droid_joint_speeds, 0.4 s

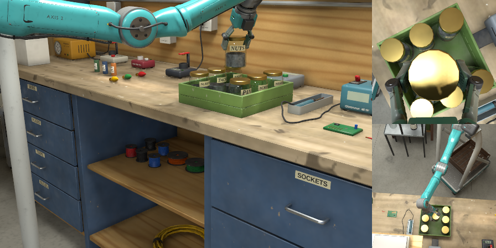R joints -26 73 40 31 -107 106, 998 464 198, -18 47 -87, 93 36 0, 69. Camera 861 -1038 393, -2 95 -30, 100 2 -1

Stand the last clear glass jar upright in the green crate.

[-0.01, -0.09, -0.14, -0.03, 0.19, -0.11, 0.38]
